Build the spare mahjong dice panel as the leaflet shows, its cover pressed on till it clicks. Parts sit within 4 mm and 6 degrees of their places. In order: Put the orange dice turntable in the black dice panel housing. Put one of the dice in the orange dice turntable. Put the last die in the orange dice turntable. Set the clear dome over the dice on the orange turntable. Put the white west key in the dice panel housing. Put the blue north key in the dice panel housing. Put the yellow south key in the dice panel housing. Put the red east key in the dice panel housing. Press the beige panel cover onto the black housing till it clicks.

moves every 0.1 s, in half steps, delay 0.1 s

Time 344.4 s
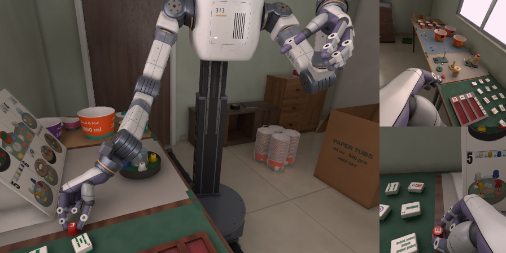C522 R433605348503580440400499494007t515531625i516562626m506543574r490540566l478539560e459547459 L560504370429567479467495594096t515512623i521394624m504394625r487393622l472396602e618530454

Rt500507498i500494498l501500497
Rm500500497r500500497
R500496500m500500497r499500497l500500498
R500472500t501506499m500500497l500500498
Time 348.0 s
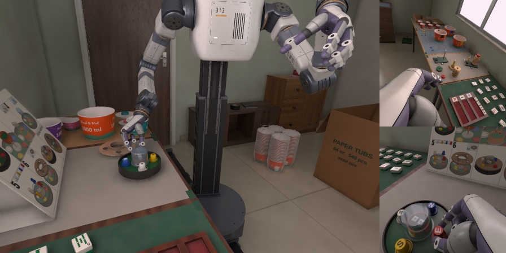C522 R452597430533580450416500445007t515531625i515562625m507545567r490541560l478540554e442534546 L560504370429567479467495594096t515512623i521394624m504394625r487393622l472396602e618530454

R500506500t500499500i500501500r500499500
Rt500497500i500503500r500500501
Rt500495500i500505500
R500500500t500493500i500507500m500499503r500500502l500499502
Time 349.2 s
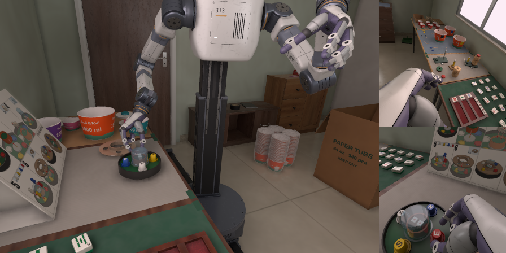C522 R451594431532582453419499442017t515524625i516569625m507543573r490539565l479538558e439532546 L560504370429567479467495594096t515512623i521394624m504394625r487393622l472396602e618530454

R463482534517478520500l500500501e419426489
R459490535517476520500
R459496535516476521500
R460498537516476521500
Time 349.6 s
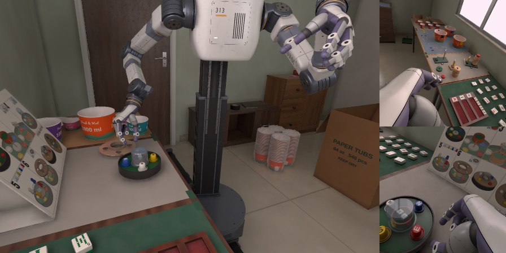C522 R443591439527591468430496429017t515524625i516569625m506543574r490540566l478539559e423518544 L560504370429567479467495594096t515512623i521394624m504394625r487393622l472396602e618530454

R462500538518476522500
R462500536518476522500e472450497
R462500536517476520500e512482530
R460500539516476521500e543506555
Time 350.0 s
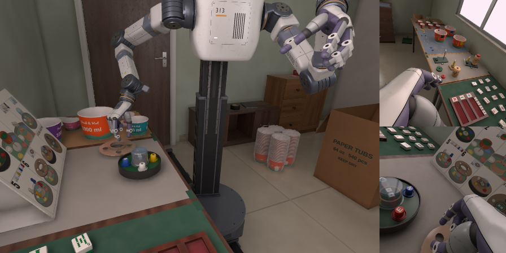C522 R435591447516597484444496417017t515524625i516569625m506543574r490540566l478539559e415505543 L560504370429567479467495594096t515512623i521394624m504394625r487393622l472396602e618530454

R462502538516476521500e550516553
R464506536516476521500e543516541
R471514526515480517500e531518525
R482520517510486514500e521518511
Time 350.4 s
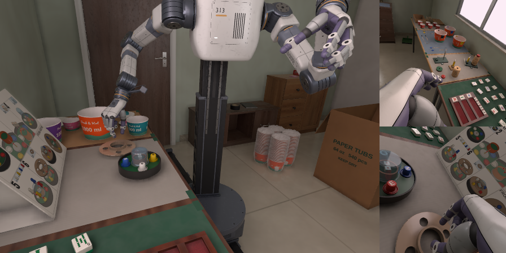C522 R427592456504600497459499409017t515524625i516569625m506543574r490540566l478539559e423507553 L561504370429567479467495594096t515512623i521394624m504394625r487393622l472396602e618530454

R490516509506492507500e511512503
Re504506501
R500500500500500500500
hold
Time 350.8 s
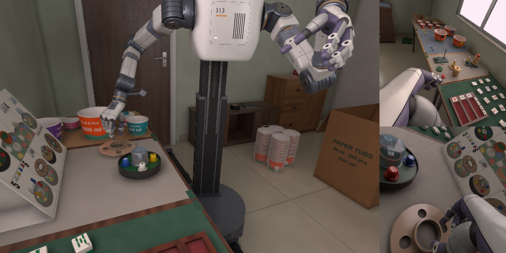C522 R425594457500600501463501407017t515524625i516569625m506543574r490540566l478539559e426509554 L560504370429567479467495594096t515512623i521394624m504394625r487393622l472396602e618530454

Ri499500500
Rt500496500i500505501m500500504
Rt499485502i500517502m499503521
Rt500473501i503525501m499525543
Rt500470498i507528498m500549544
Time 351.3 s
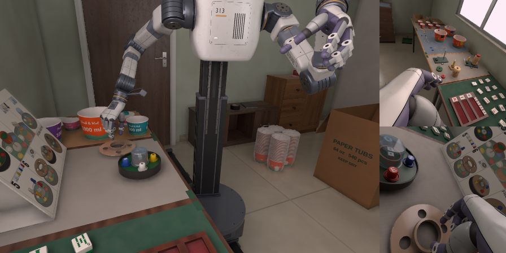C522 R425594457500600501463500407021t515522625i515573626m506543577r490540566l478539559e426509554 L560504370429567479467495594096t515512623i521394624m504394625r487393622l472396602e618530454

Rt501479496i506519497m501557527
Rt500489497i505510497m501536507
Rm501519500
hold
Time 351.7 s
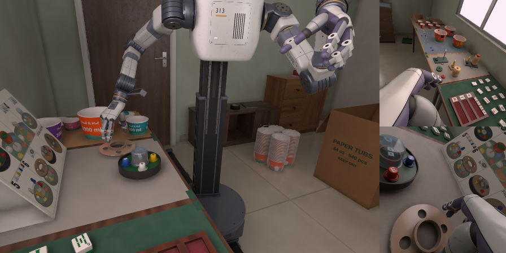C522 R425594457500600500463500407094t515491624i522604625m506595626r490540566l478539559e426509554 L560504370429567479467495594096t515512623i521394624m504394625r487393622l472396602e618530454

hold
R501526498t500510502i501497500m500495500
R501548498498502500500i501498500m500490500
R501550498t500508501i500499499m500495500
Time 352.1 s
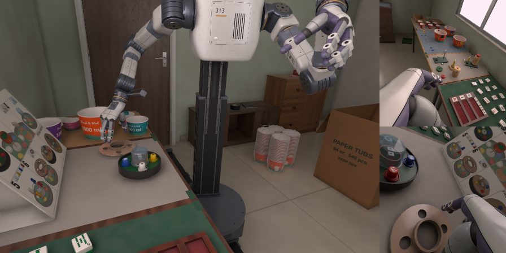C522 R425596457500600500463500407096t515490623i523600626m506605625r490540566l478539559e427511554 L560504370429567479467495594096t515512623i521394624m504394625r487393622l472396602e618530454

R500536500t500504500i500503498m500495500
R500522500t500503500i500504498m500495500
R500510500t500504500
R500504500t500504500i500509498m500495500
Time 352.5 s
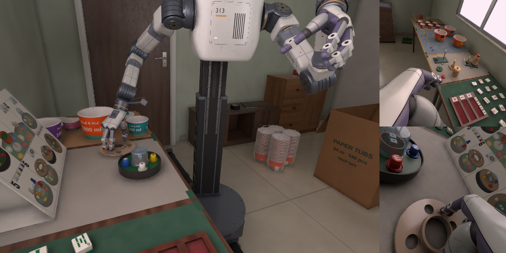C522 R425604457500600500462499407082t515499625i523595627m506596625r490540566l478539559e430517553 L560504370429567479467495594096t515512623i521394624m504394625r487393622l472396602e618530454

Rm500495500
Rt500503500m500495500
Rt500503500m500495500
Rt500503500m500495500
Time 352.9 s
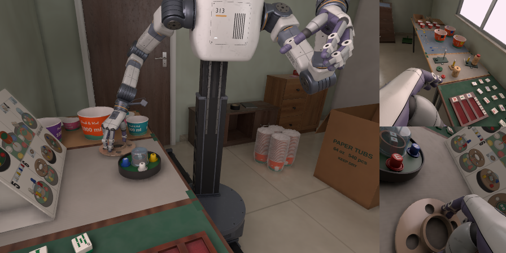C522 R425604457500600500462499407078t515503625i523602626m506590625r490540566l478539559e430517553 L560504370429567479467495594096t515512623i521394624m504394625r487393622l472396602e618530454

Rt500503500m500495500
Rt500503500m500495500
Rt500503500m501500500
Rt500505500i500499500m500497499
Rt501517499i500493502m500491499r500500498l501501498
Rt501529497i500487503m499485498r500500497
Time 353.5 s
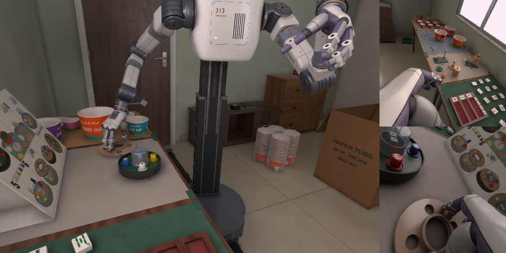C522 R425604457500600500462499407072t515507625i523601626m506586625r490540566l478539559e430517553 L560504370429567479467495594096t515512623i521394624m504394625r487393622l472396602e618530454

Rt502530496i500488502m500483497l501501497
Rt501530495i500490501m500479496r500500497
Ri500495500m500477495r500500497l500500498
Rt500529494i500495500m500476495r500500497l500500498
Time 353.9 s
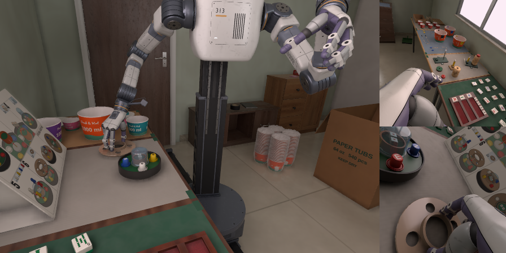C522 R425604457500600500462499407062t516512625i523591628m506587626r490540563l479540557e430517553 L560504370429567479467495594096t515512623i521394624m504394625r487393622l472396602e618530454

Rr500500497l500500498
R500498500
R502476500r500501497l500501498e488482501
R505450495
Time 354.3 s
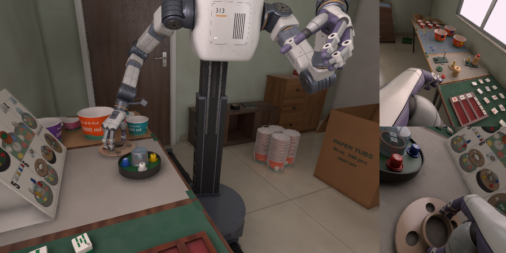C522 R425604457500600500462499407061t517512625i523590628m506587626r491540559l479540554e431517553 L560504370429567479467495594096t515512623i521394624m504394625r487393622l472396602e618530454

R511424487e487472507
R520414474t499528494r499501499l500501498e509498510
R537420458e533542500
R552436444e535570477
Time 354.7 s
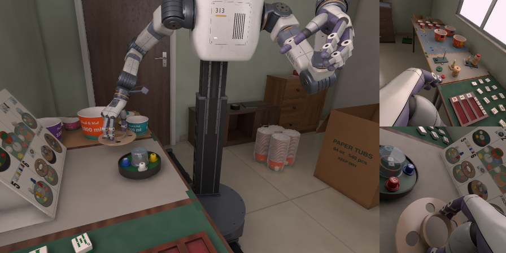C522 R428589453500600500462499407061t517512625i524590628m506587626r490542557l478541551e429513554 L560504370429567479467495594096t515512623i521394624m504394625r487393622l472396602e618530454

R563462431r500501499
R566482424
R568494419
R567500423
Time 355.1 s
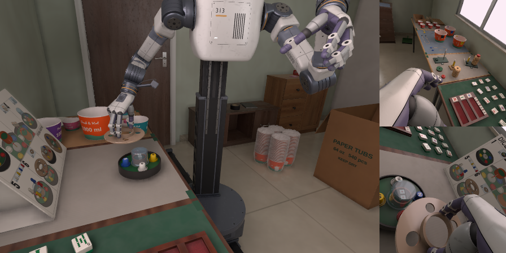C522 R441581439499600500462500407061t516512625i524590628m506587626r490542556l478542551e434528545 L560504370429567479467495594096t515512623i521394624m504394625r487393622l472396602e618530454

R568502425
R566506426501502498500
R555512439
R540516455500500500500
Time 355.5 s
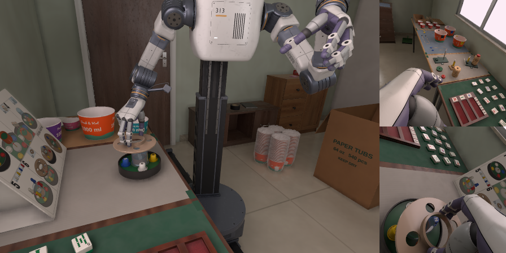C522 R454582423500600500461501408061t516512625i524590628m506587626r490542556l478542551e438543527 L560504370429567479467495594096t515512623i521394624m504394625r487393622l472396602e618530454

R521512478t498528494r500501500
hold
hold
hold
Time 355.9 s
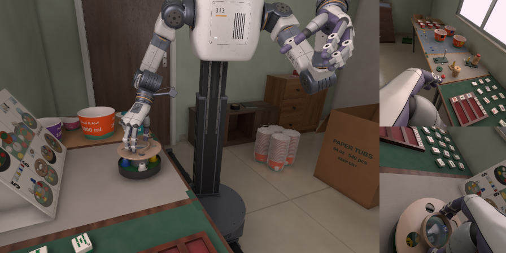C522 R458584419500600500462500408061t515512624i524590628m506587626r490543556l478542551e442548520 L560504370429567479467495594096t515512623i521394624m504394625r487393622l472396602e618530454

R498504500500498498500
R496510501500496500500
R494522501
R498534500500498500500e499496504
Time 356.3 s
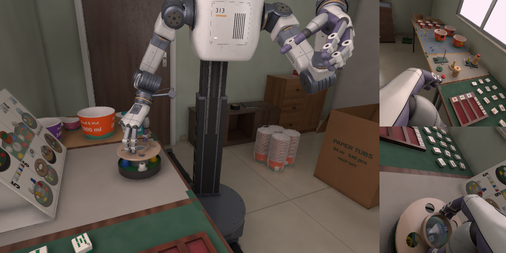C522 R458586419500600500463500407061t515512624i524590628m506587626r490543556l478542551e441547520 L560504370429567479467495594096t515512623i521394624m504394625r487393622l472396602e618530454

R500536500e501498504
R500530500
R500524500
R500520502
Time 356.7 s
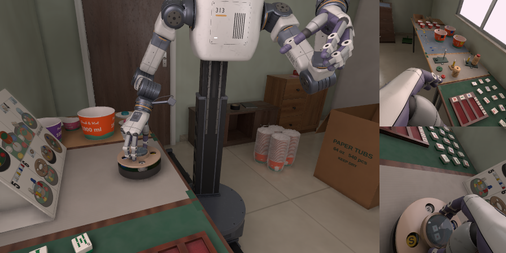C522 R458593419500600500464500407061t515512624i524590628m506587626r490543556l478542551e441547521 L560504370429567479467495594096t515512623i521394624m504394625r487393622l472396602e618530454

R500516500
R500516500
R500510500
Rt501529495i499497500
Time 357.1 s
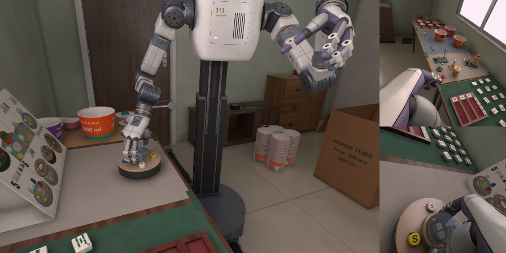C522 R458596419500600500464500407061t515512624i524589628m506587626r490543556l478542551e442547522 L560504370429567479467495594096t515512623i521394624m504394625r487393622l472396602e618530454

hold
hold
R500508500
R500514500
R500518500
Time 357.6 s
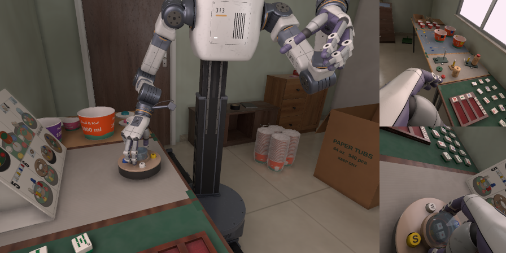C522 R458596419500600499464499407062t515511624i523589628m506587626r490543556l478542551e443547522 L560504370429567479467495594096t515512623i521394624m504394625r487393622l472396602e618530454

R498522500
R498524500
Rt502530494i500494501m500480496
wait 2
R498528500
R500534500
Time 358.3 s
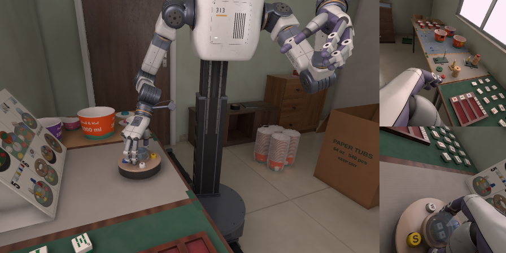C522 R458596419500600499464499407061t515512624i523589628m506587626r490543556l478542551e443547522 L561504371429567479467495594096t515512623i521394624m504394625r487393622l472396602e618530454

R498538500
R498540500
R498540500
hold
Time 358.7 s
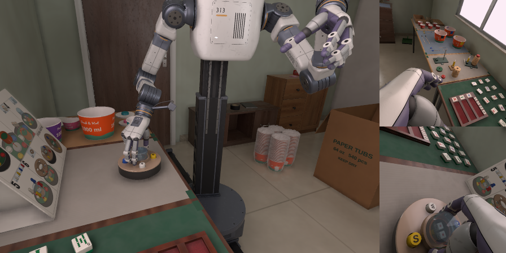C522 R458597419500600498464498407062t514511624i523589628m506587626r490543556l478542551e443547522 L561504371429567479467495594096t515512623i521394624m504394625r487393622l472396602e618530454

hold
R498530500
R498518500
R498508500
R500498500
R500496500
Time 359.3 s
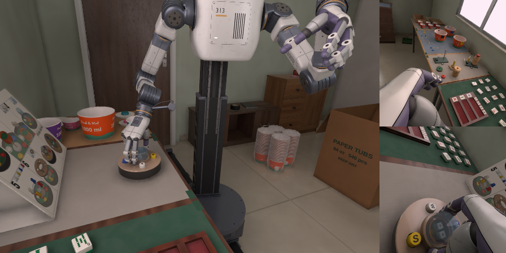C522 R458597419500600498464499407061t515511624i523589628m506587626r490543556l478542551e443548523 L561504370429567479467495594096t515512623i521394624m504394625r487393622l472396602e618530454

hold
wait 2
Rt501522497i499495500m500484497
R500500500t500508499i500498500m500494499
Rt500499500i500501500m500501500
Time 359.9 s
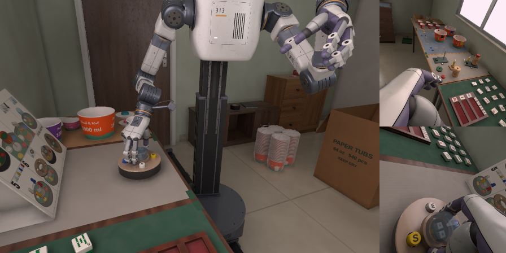C522 R458596419500600500464500407061t515512624i524589628m506587626r490543556l478542551e443547522 L560504370429567479467495594096t515512623i521394624m504394625r487393622l472396602e618530454

Rt500497500i500503500m500503500
R500498500t500496500i500504500m500505500
Rt500483499i500510498m500510500r500498503l500499504
Rt500486500i500510498m500508500r500499503l500499503
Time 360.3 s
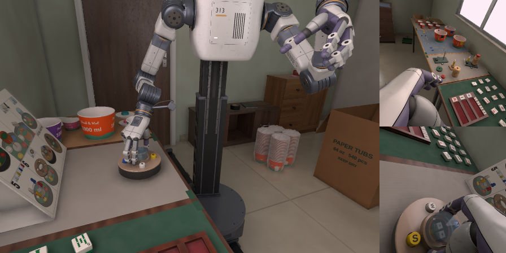C522 R458596419500600500464500407068t515508624i524593628m506590626r490543556l478542551e443547522 L560504370429567479467495594096t515512623i521394624m504394625r487393622l472396602e618530454

R500496500t500491500i500509498m500504500r500498506l501498505
R500472500t500499500l500500503
R500446500500500498500i500499500l500500503
R499430504498500490500t500501500i500496500r500500502l500500503e474486502
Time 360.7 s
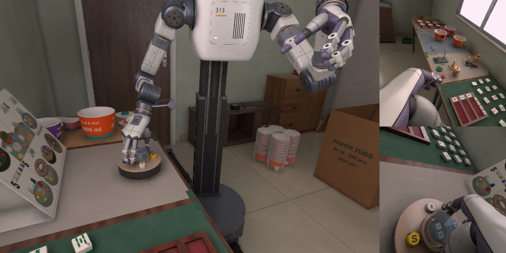C522 R458594419500600500464500407090t515495624i524603625m506598626r490541562l478540556e443547522 L560504370429567479467495594096t515512623i521394624m504394625r487393622l472396602e618530454

R499426511494500483500i500496500r500500502l500500502e468478514
R499430521489500474500i500499499r500500502
R501438529487500466500i500502498r500500502l501500501
R504446534487500464500i501504498
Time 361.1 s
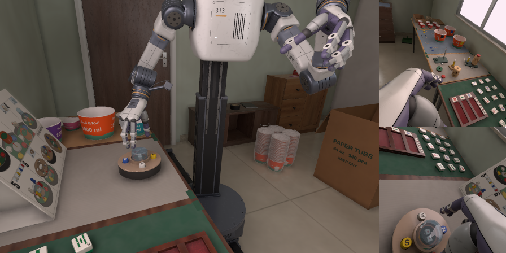C522 R458579421511599496464500407085t515496624i523594628m506598626r490541564l478540558e437543525 L560504370429567479467495594096t515512623i521394624m504394625r487393622l472396602e618530454

R504450534487500466500i501504497
R503458528491500471500l500499501
R503468520492500477500
R501484512495500487500i500502499
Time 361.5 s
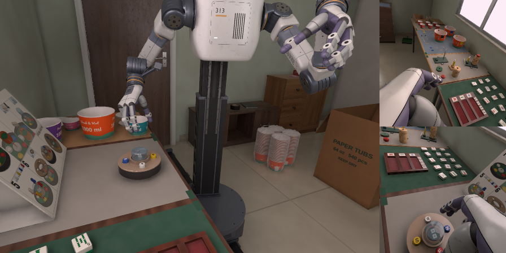C522 R460568427534593487464500407086t515496624i524595626m506598626r490541566l479540559e435536537 L560504370429567479467495594096t515512623i521394624m504394625r487393622l472396602e618530454

hold
R500500500
hold
hold
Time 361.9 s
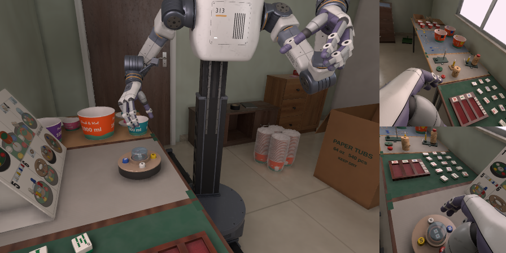C522 R460566429539591485464500407087t515496624i524597625m506598626r490541566l479539560e435534540 L560504370429567479467495594096t515512623i521394624m504394625r487393622l472396602e618530454

hold
hold
hold
hold
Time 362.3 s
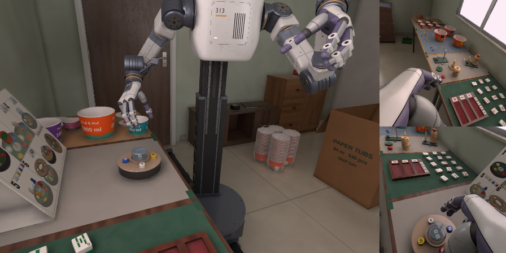C522 R460566429539591485464500407087t515496624i524597625m506598626r490541566l479539560e435534540 L560504370429567479467495594096t515512623i521394624m504394625r487393622l472396602e618530454

hold
hold
hold
hold
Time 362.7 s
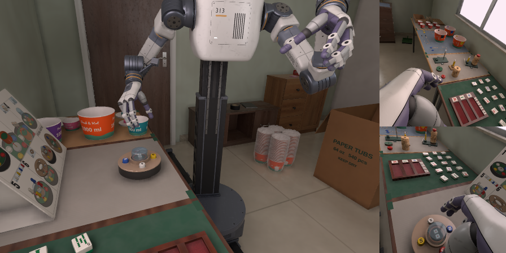C522 R460566429539591485464500407087t515496624i524597625m506598626r490541566l479539560e435534540 L560504370429567479467495594096t515512623i521394624m504394625r487393622l472396602e618530454

done
